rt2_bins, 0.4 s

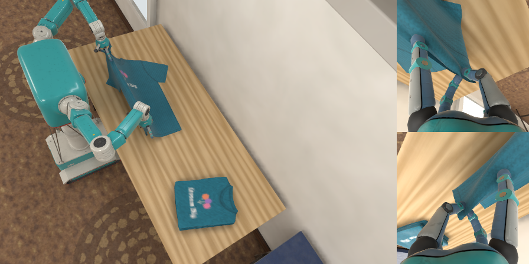R 362 -441 193, 13 0 -99, 99 0 13, 0, tips 0 -1 122, 79 0 121, 0 12 122, -75 0 122. L 371 172 194, 14 0 -99, -99 0 -14, 1, tips 0 6 123, 84 0 118, 0 -9 122, -75 0 121. Base. Camera 9 -1159 1691, 36 32 -88, 85 -50 16

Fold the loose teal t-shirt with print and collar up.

0 127 136 167 129 110 128 255 128 128 128 128 128 128 128 128 128 128 128 128 121 137 166 128 110 130 255 128 128 128 128 128 128 128 128 128 128 128 128 128 128 128
